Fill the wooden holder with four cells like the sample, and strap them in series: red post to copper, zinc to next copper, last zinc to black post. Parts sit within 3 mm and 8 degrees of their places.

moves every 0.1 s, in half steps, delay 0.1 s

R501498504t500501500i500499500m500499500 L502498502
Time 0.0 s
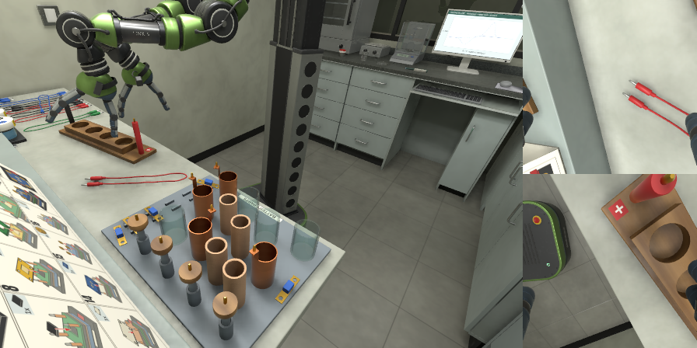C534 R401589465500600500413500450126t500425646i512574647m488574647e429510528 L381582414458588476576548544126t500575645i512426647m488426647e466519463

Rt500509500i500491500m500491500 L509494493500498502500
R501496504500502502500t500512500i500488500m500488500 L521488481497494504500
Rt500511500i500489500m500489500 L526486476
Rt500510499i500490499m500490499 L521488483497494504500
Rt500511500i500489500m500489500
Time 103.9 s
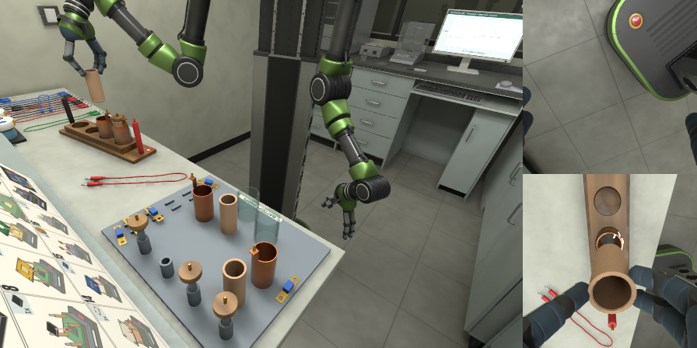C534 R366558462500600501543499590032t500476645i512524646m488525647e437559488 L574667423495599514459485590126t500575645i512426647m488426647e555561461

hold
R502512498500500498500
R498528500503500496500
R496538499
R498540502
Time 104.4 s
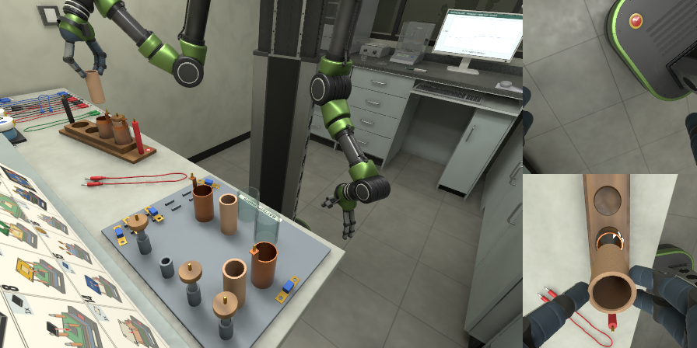C534 R366560461502600502543498590032t500476645i512524646m488525647e438559488 L574667423495599514459485590126t500575645i512426647m488426647e555561461

R500542502
R504546503
R502562502
R504578501
R502592502
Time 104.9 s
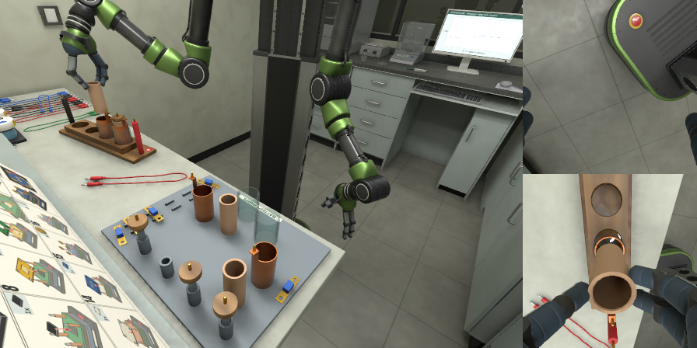C534 R366569461502600502543497590032t500476645i512524646m488525647e442560489 L574667423495599514459485590126t500575645i512426647m488426647e555561461

R502598502
R502594502
R502584502
R502566500
R502548500
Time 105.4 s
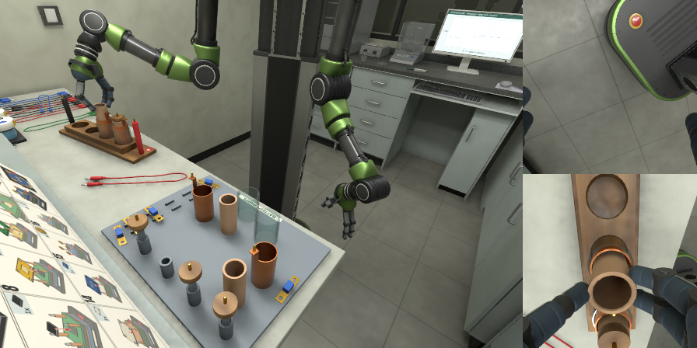C534 R366589461503600502543497590032t500476645i512524646m488525647e452561490 L574667423495599514459485590126t500575645i512426647m488426647e555561461

R502528500
hold
hold
hold
hold
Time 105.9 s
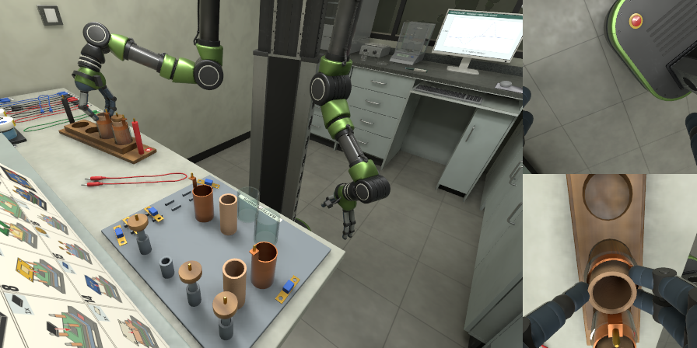C534 R366594461502600502543497590032t500476645i512524646m488525647e454561491 L574667423495599514459485590126t500575645i512426647m488426647e555561461

R502500502t500505499i500495499m500494499
Rt500501500i500499500m500499500
Rt500499500i500502500m500502500
Rt500498500i500503500m500503500
Rt500497500i500504500m500504500
Rt500493500i500507500m500507500
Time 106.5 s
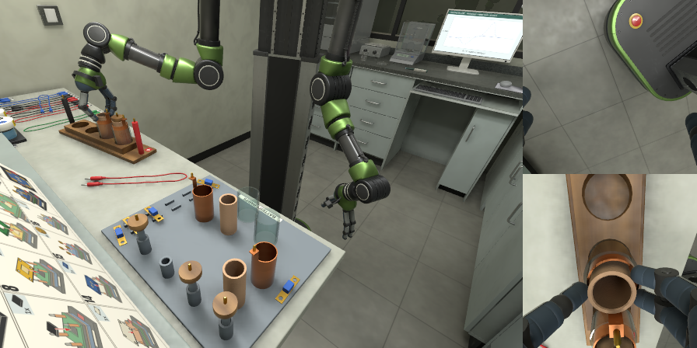C534 R366594461502600502543497590036t500473645i512526646m488527647e454561491 L574667423495599514459485590126t500575645i512426647m488426647e555561461

Ri500507500m500505500
Ri500504500
hold
R502490500
R502472500
R503446496t500502500i500499500m500498500
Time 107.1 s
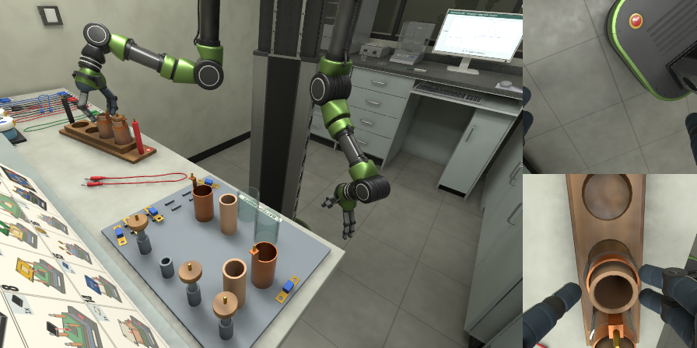C534 R366594461502600502543497590049t500467645i512532646m488532647e454561491 L574667423495599514459485590126t500575645i512426647m488426647e555561461

R508416487t500506499i500495499m500495499
R522404467498496500500t500503500i500498500m500498500
R540404442498490500500t500499500m500501500
R556422416498484500500i500501501m500502501
R570446396500482500500m500501500
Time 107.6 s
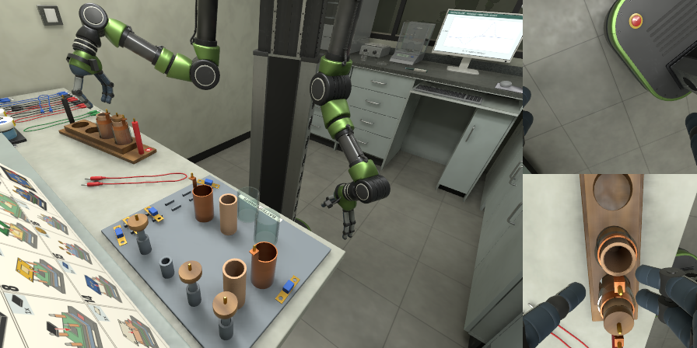C534 R369578455502600502540498592044t500469645i512530646m488530646e449561489 L574667423495599514459485590126t500575645i512426647m488426647e555561461

R576468383500480500500
R579486377498480500500
R581496376498478500500
R581500376498478500500
R581502376498478500500
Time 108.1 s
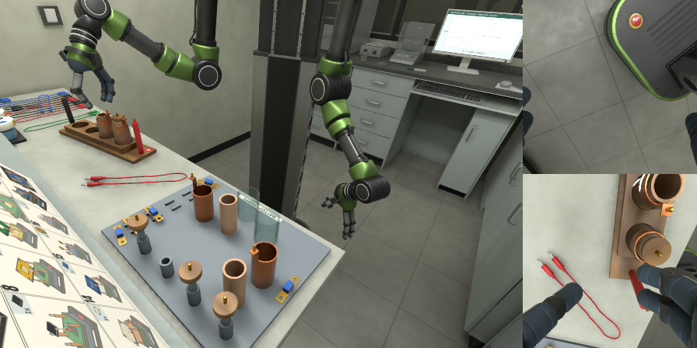C534 R384572432501600502527498596046t500468645i512531647m488531646e450561487 L574667423495599514459485590126t500575645i512426647m488426647e555561461

R581502376498480500500
R581502376496480499500
R581502376496478499500
R581502376496478499500
R581502376498478500500
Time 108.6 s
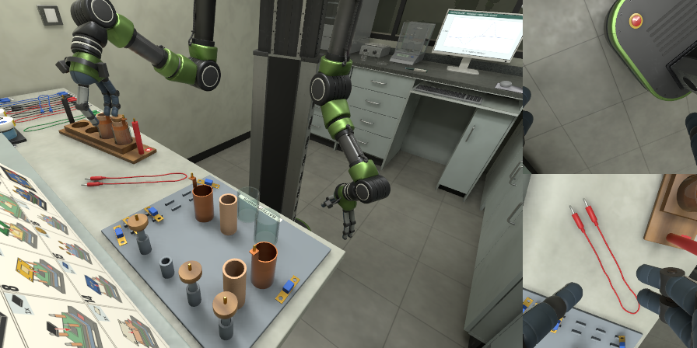C534 R398573409501600502514498599046t500468645i512531647m488531646e449560482 L574667423495599514459485590126t500575645i512426647m488426647e555561461

R581502378498478500500
R581502378498478500500
R579502375498480500500
R579502375498480500500
R581502376498478500500
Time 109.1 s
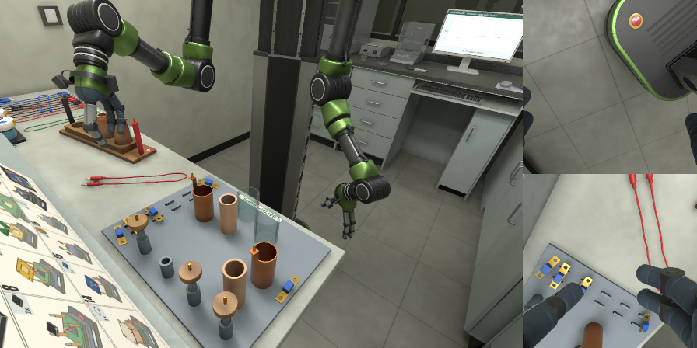C534 R415574381500600502498498600046t500468645i512531647m488531646e446557466 L574667423495599514459485590126t500575645i512426647m488426647e555561461

R581502378498478500500
R581502376496478499500
R581502378496480499500
R576504383496480499500
R568512394498482500500
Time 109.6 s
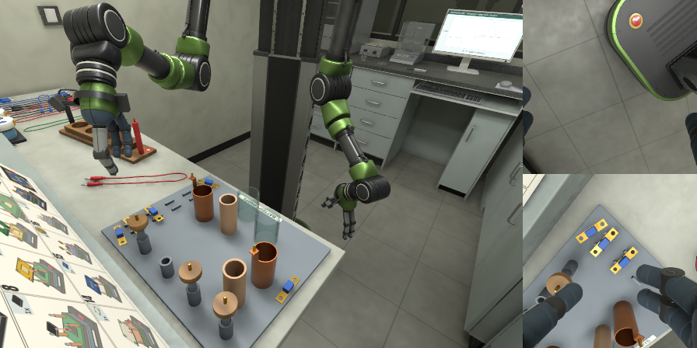C534 R429575359500600501485499599046t500468645i512531647m488531646e446552453 L574667423495599514459485590126t500575645i512426647m488426647e555561461

R554520416498486500500
R535530445498490500500
R519528473
hold
R502508500
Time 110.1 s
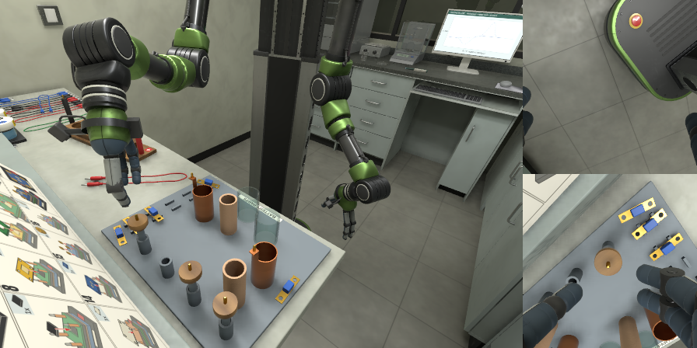C534 R440579342500600501475499597046t500468645i512531647m488531646e448547441 L574667423495599514459485590126t500575645i512426647m488426647e555561461

hold
hold
hold
R500512500
R500526500
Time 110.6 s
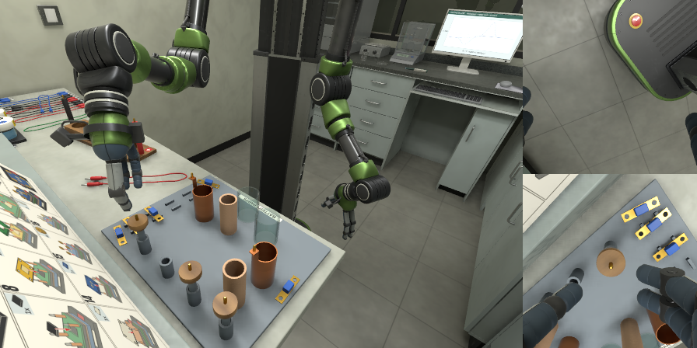C534 R440580342500600500475500597046t500468645i512531647m488531646e449547442 L574667423495599514459485590126t500575645i512426647m488426647e555561461

R500550502
R502566502
R502572502
R500568502t500503500i500495500m500496500
R500556502t500504500m500495500
